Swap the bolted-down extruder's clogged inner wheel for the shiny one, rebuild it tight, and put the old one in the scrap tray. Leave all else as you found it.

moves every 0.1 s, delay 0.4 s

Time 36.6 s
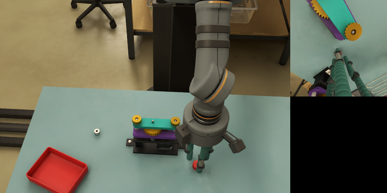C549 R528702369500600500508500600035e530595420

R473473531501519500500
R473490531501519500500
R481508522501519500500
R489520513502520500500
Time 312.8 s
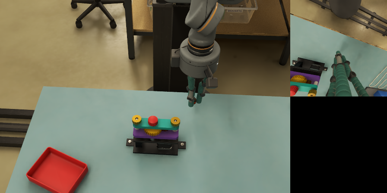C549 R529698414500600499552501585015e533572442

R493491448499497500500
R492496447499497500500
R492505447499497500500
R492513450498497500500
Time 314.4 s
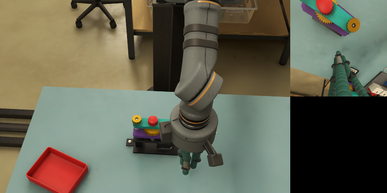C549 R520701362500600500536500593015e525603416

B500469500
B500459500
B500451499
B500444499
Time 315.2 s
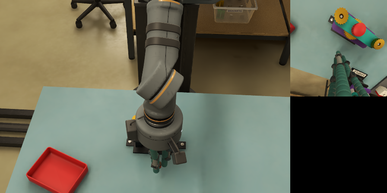C549 R495701364500600500536500593015e501603418

B500435499
B500437500
B500442500
B500449500
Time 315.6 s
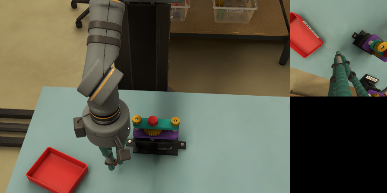C549 R466701367500600500536500593015e472603420

B501457500
B501466500
B499476499
B499486500
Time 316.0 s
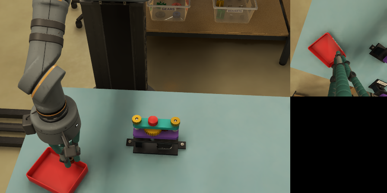C549 R440700369500600500536500593015e446603422

hold
hold
hold
hold
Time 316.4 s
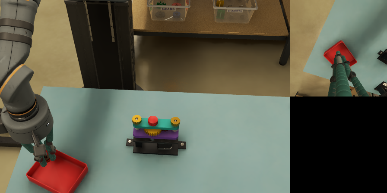C549 R429700370500600500536500593015e434603423

hold
hold
hold
hold
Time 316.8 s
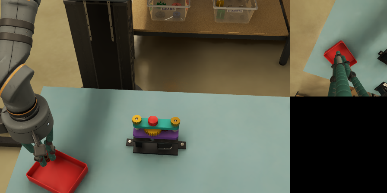C549 R430701370500600500536500593015e435603423

hold
R503504499
R505510497
R505517497
R503520499
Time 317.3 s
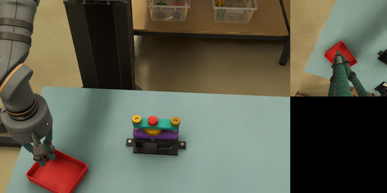C549 R430701370500600500536500593015e435603423

R501519500
R500515500
R500510500
R500506499
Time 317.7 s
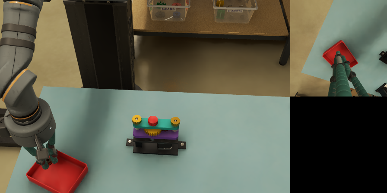C549 R431706369500600501536499593015e436608421

R500503500
hold
hold
R500501500
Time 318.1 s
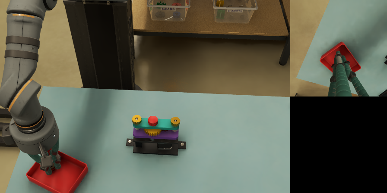C549 R431711369500600500536500593015e436611421

R500500500500500500510
R500500500500500500509
hold
hold
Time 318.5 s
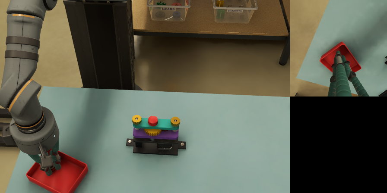C549 R431711369500600500536500593015e436611421

R500498500
R500491500
R500482500
R500469500
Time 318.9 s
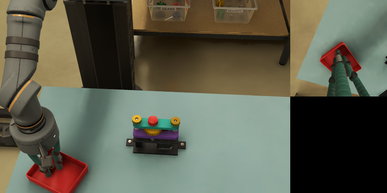C549 R431712369500600500536500593025e436610421

R500458500
R500455500
R500458500501500500540
R500469500501500500540
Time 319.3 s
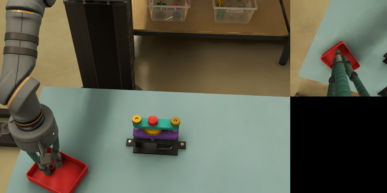C549 R431708369500600500536500593024e436608421

R499480500500500500540
R500491500500500500540
R500498500501500500540
R500501500501500500540
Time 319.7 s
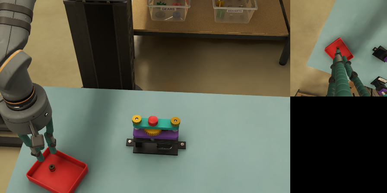C549 R431687369500600500536500593029e436598426

R500501500500500500540
R500500500500500500540
R500499500500500500540
R500500500500500500540
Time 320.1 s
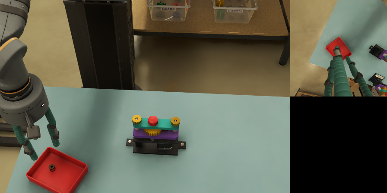C549 R431684369500600500536500593062e436597426

R500500500500500500535
hold
hold
hold
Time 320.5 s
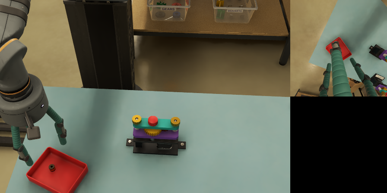C549 R431684369500600500536500593098e436597426

hold
hold
hold
hold
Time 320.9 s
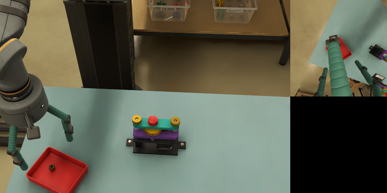C549 R431684369500600500536500593128e436597426

hold
hold
hold
hold
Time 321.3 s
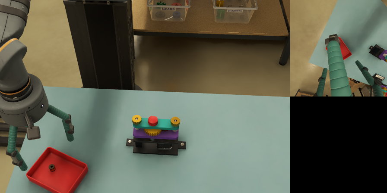C549 R431684369500600500536500593128e436597426

hold
hold
hold
hold
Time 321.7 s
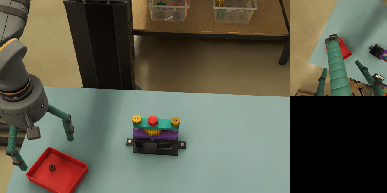C549 R431684369500600500536500593128e436597426

done
